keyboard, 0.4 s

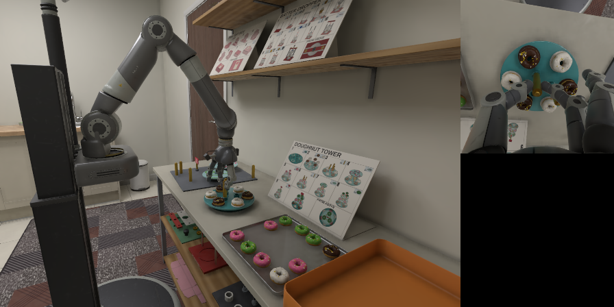R -23 379 990, -2 100 4, -54 -5 84, 13, tips 0 -20 175, 30 94 176, 0 16 178, -30 94 176. Base. Camera 1246, 0 24 97, 100 0 0

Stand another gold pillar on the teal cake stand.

> f2 x13
